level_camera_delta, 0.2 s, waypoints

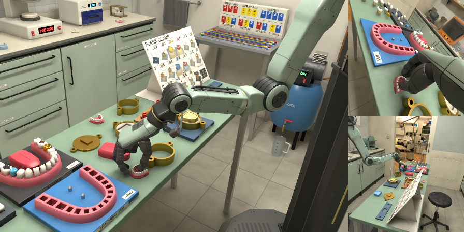R -90 613 780, 0 100 0, -99 0 -10, 24, tips 20 34 149, 30 77 150, 8 78 150, -13 48 80. Base. Camera 1489, 3 48 88, 100 -6 0

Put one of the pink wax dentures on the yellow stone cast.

R500500500500500500497t500502500i500498500m500498500r500500501 B500500500
